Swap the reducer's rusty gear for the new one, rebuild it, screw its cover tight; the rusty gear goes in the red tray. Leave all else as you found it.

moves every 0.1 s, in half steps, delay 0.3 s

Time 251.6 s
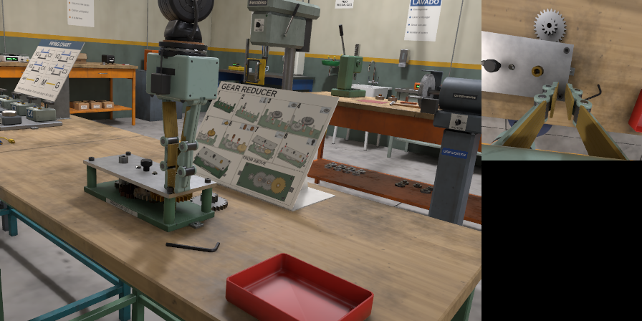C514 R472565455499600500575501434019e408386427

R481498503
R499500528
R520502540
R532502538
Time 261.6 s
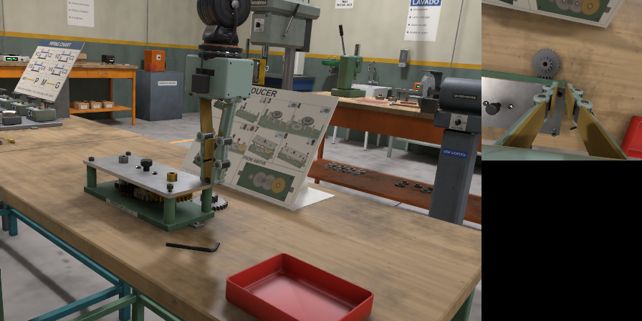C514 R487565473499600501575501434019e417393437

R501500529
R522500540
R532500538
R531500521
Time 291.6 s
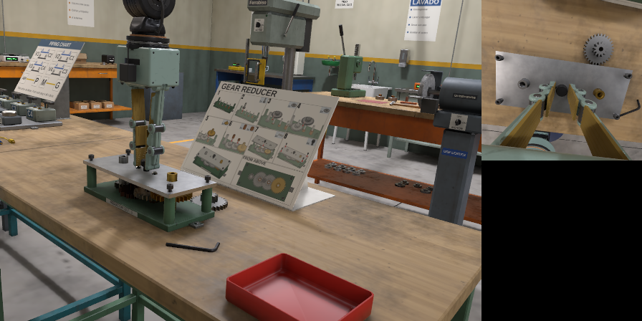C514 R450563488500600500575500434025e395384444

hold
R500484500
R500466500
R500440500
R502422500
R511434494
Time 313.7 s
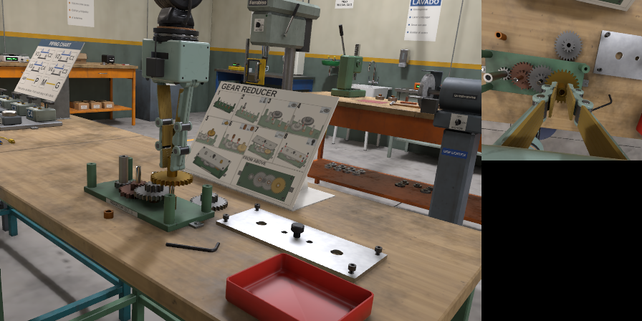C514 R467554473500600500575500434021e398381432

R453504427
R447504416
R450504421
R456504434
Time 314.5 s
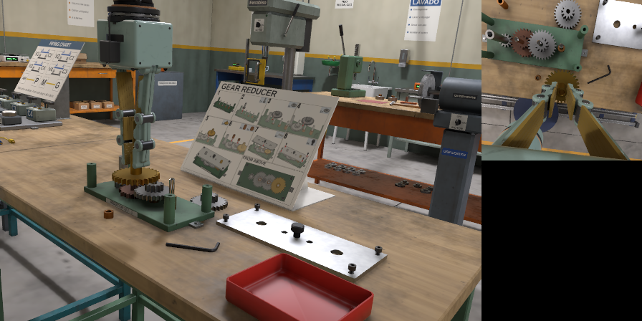C514 R451553448501600502575500434021e386374417

R502586500
R500574500
R498554500
R500532500
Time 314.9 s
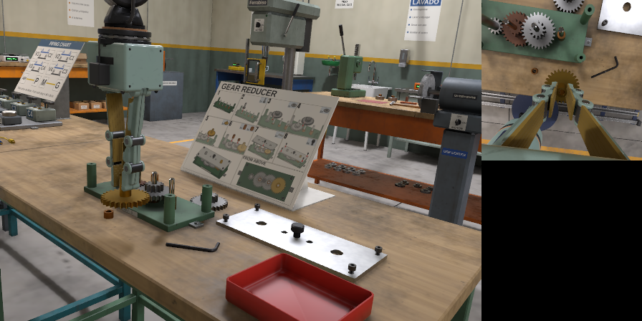C514 R450567445500600500575500434021e399380423

R500514500
R500506500
hold
hold
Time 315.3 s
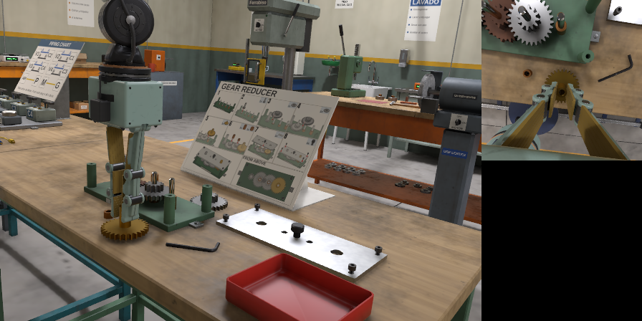C514 R450578445500600500575500434021e407385427

R500502500500500500513
hold
hold
hold
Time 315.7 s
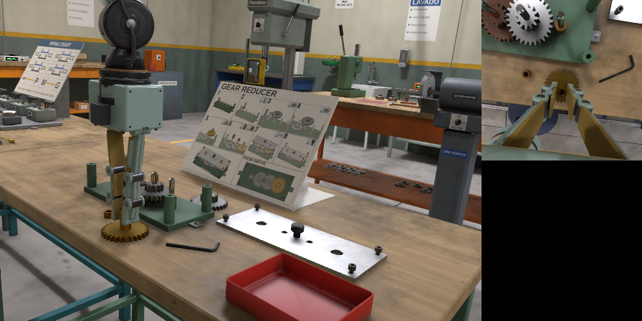C514 R450579445500600500575500434022e408385427

hold
hold
R498486500
R500466500
R500436500
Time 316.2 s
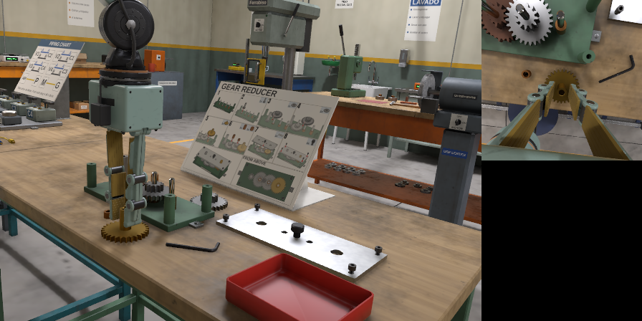C514 R450579445500600500575500434035e408385427

R500416502500500500519
R499416504500502500500
R503434509500506502500
R506464525500516502500
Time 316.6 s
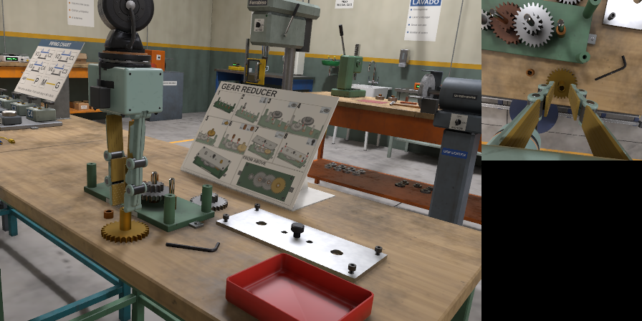C514 R449566445501600500575500434035e396379422

R509488546500528502500
R513504571500540502500
R517508590500552500500
R518510600502560500500
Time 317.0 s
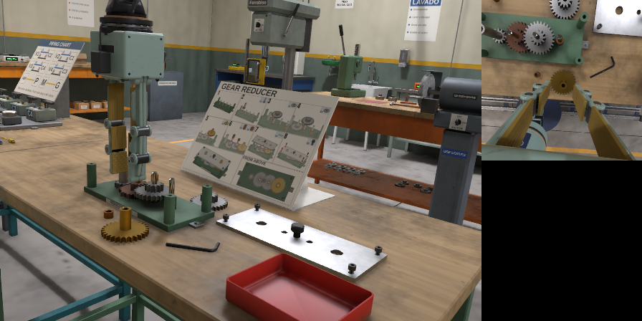C514 R450557451501600500567500425054e389376421

R518510602502560500500
R516508590504552501500
R512506573504542501500
R509508546504526499500
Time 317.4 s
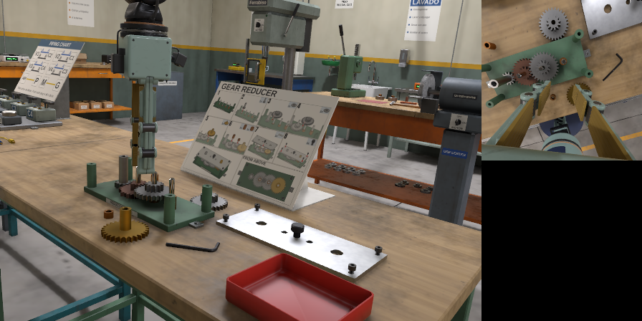C514 R454559471500600498529498404054e394380434

R504514525504514499500
R500526510
R500540502
R500552500
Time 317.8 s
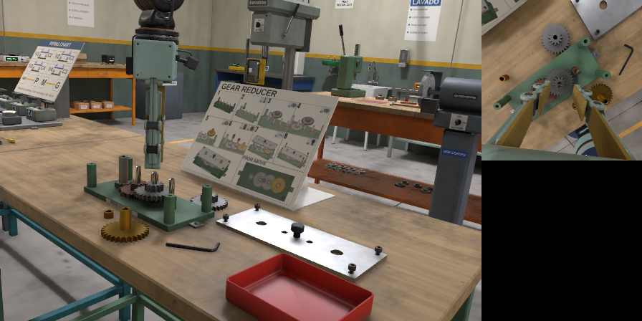C514 R456561483500600498507498400054e397384441

R500554498
R500540500
R500524500
R500510500
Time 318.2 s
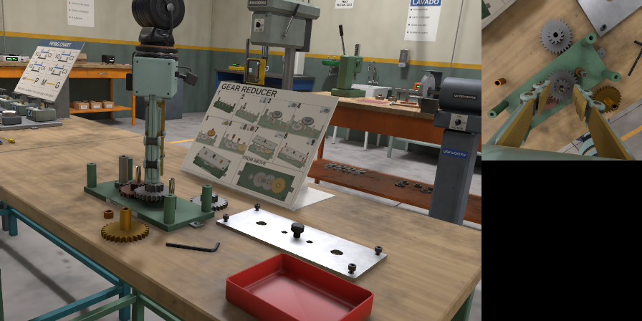C514 R456571483500600499507499400054e403388445

R500504500502500500460
R498498500502500500460
R500500500500502500460
R500500500500500500460
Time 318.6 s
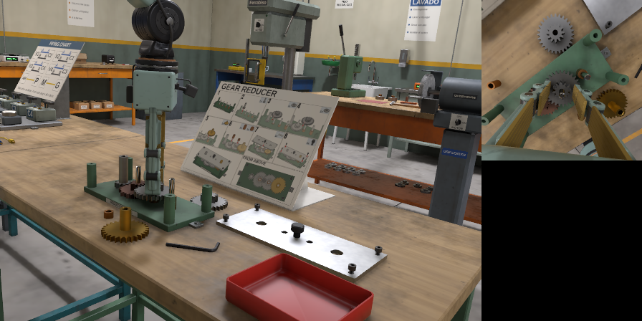C514 R456574483500600500507500400054e405390446

R500500500500500500490
R500500500500500500490
R500500500500500500490
hold
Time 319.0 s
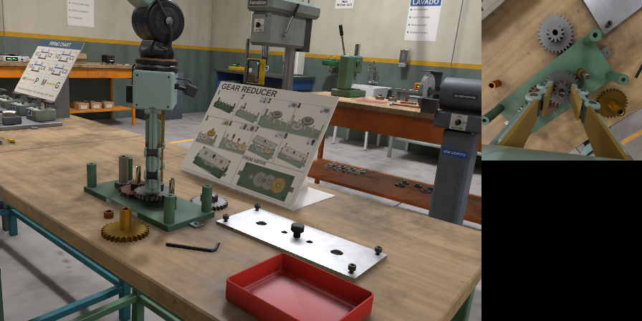C514 R456574483500600500506500400040e405390446

hold
hold
hold
R500484500
R500464500
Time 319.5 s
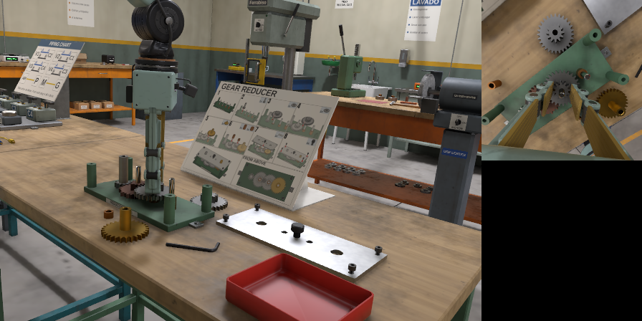C514 R456574483500600500507500400040e405390446

R500432500
R500410502
R501414504
R506440513
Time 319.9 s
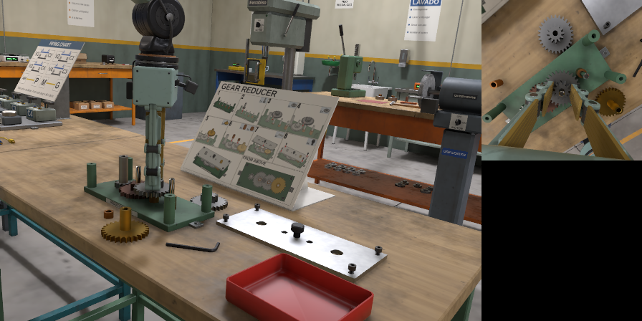C514 R456569483499600500507500400040e401386443

R514472535
R521492558
R531504580
R535506593
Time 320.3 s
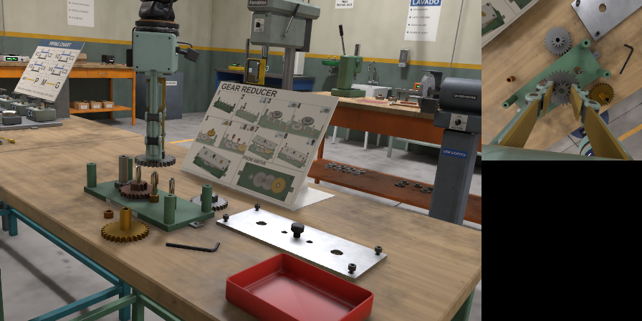C514 R457554485500600501506501400040e394382439

R535506595
R530506586
R524510565
R515522543505500497500
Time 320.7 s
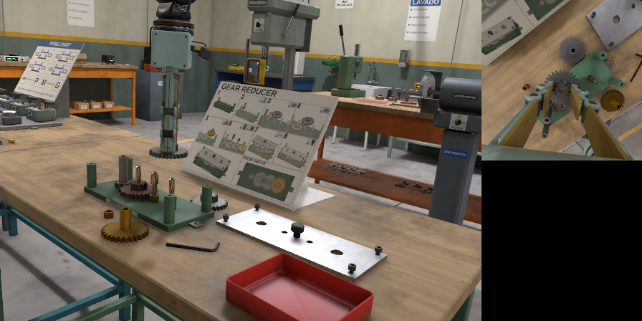C514 R463555503499600498506498400040e400389451

R509550522
R503576505
R500588498
R499580496
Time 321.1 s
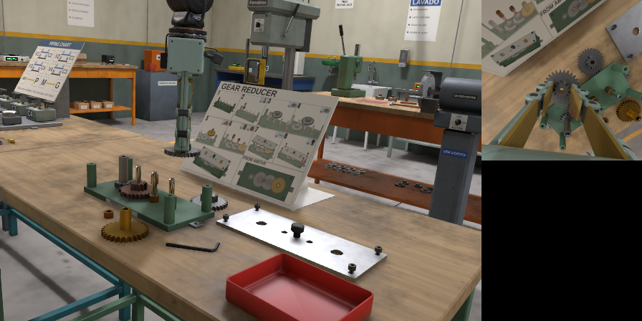C514 R468559516500600499506499400040e405395459

R499560496
R500538498
R500518498
R500508498
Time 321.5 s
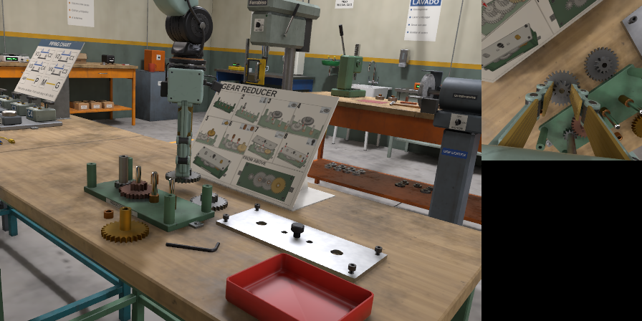C514 R468578516500600500506500400040e412403466

hold
R500498500
hold
hold
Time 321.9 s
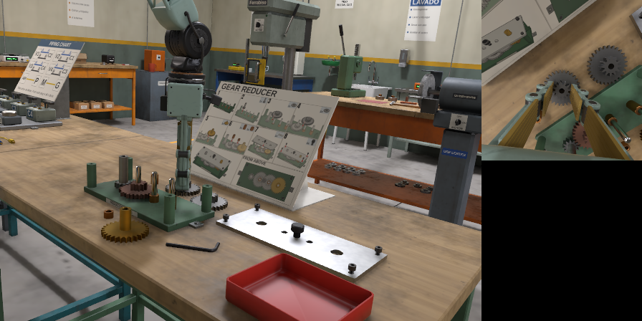C514 R468582516500600500506500400040e414404467

R498500500500500500514
hold
hold
R500502500
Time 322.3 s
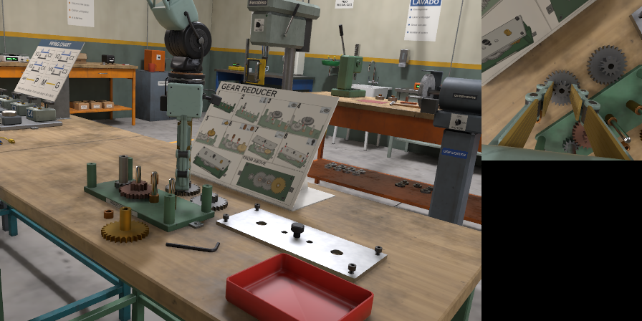C514 R468582516500600500506500400040e414405467

hold
hold
hold
R500484500
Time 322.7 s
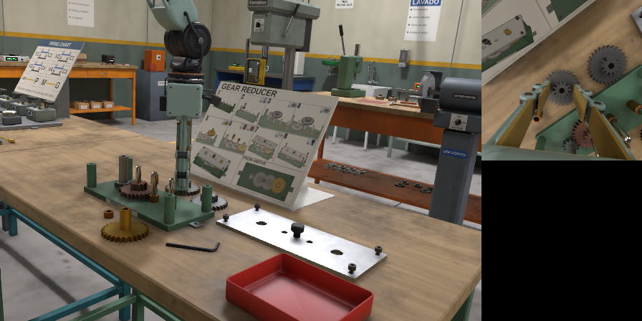C514 R468582516500600500506500400055e414405467

R500464500
R500432500
R500412500
R500406498
R496420497
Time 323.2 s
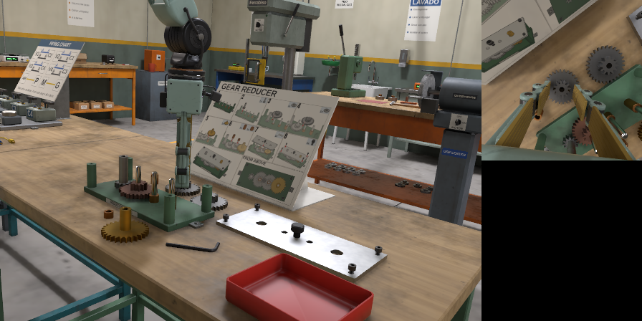C514 R468577516500600500506500400055e410400464

R486452488
R472478473
R455500454
R439506439
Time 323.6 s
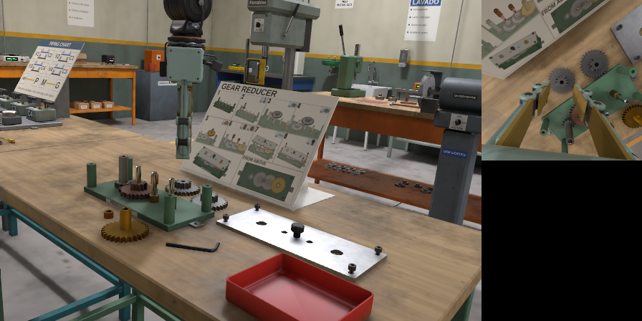C514 R467558515501600501506501400055e402392456

R430510432
R430510432
R442506444
R458506461
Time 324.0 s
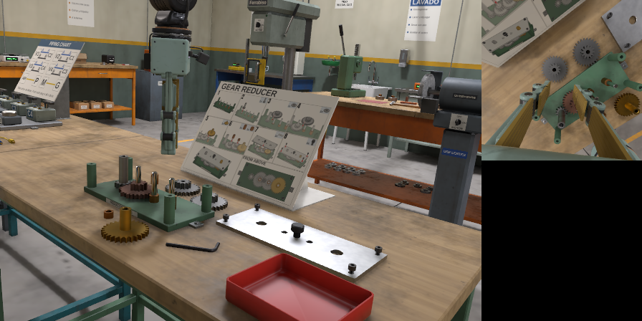C514 R456558504501600501506501400055e395386449

R477514480
R491524492
R500540498
R500554500
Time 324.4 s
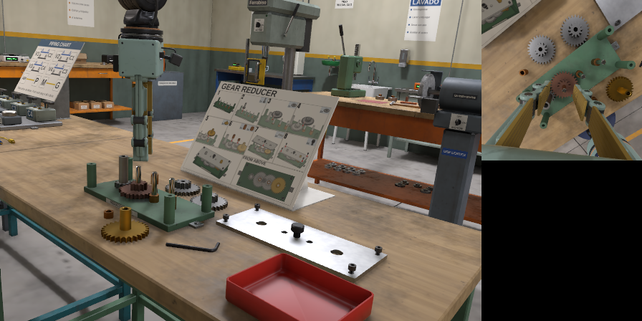C514 R445560493501600501506501400055e390382445

R500558500
R500554500
R502542500
R500528500
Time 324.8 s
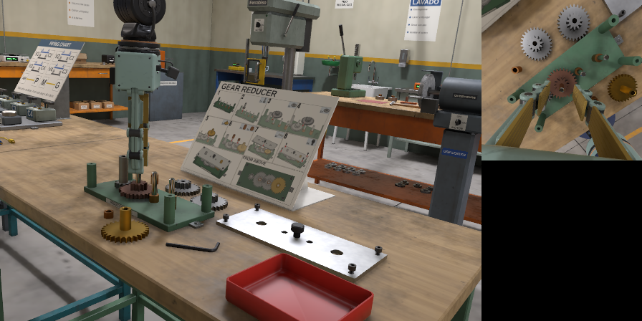C514 R445569493500600500506500400055e397387450

R498510500
hold
hold
hold
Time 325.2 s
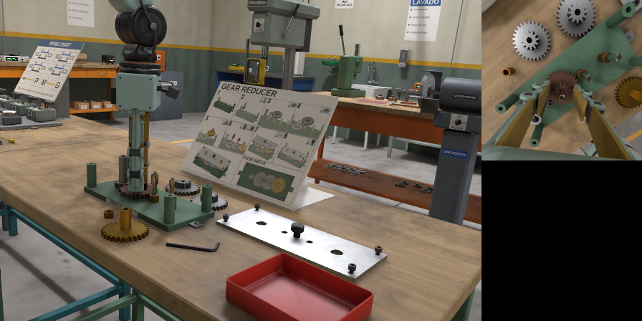C514 R445577493500600500506500400055e401391454

R500500500500500500460
R500500500500500500460
R500500500500500500460
R500500500500500500460
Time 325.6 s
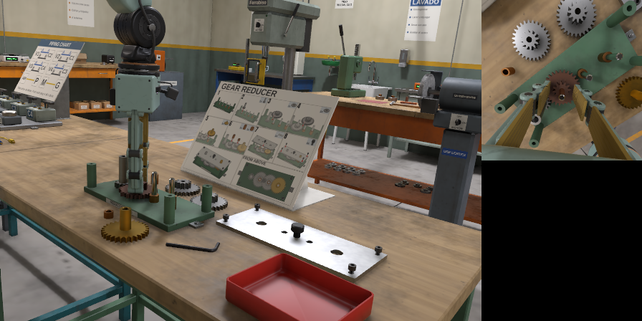C514 R445577493500600500506500400055e401390454

R500500500500500500490
R500500500500500500490
R500500500500500500490
hold
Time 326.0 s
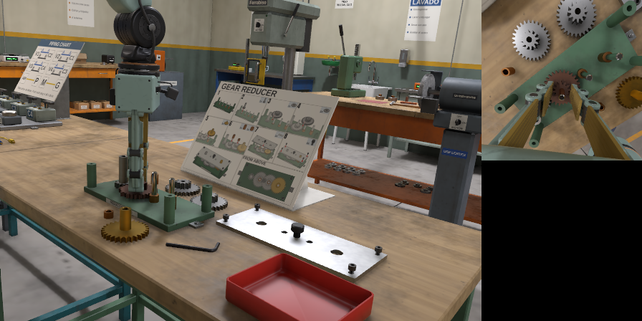C514 R445577493500600500506500400040e401390454

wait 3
R500486500
R500468500
R500436500
R500414500
R500408498
R503420496
R511446486
